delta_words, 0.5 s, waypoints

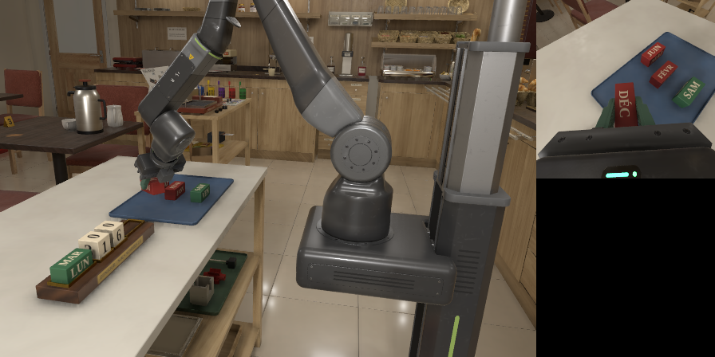R -298 367 1075, -41 72 56, 78 -4 62, 33. Base. Camera 464, 1 31 95, 100 -2 0

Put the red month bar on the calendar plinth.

R left 2 up 17 near 37 tipnear 3 ccw 34 tipright 1 close 33 B500500500
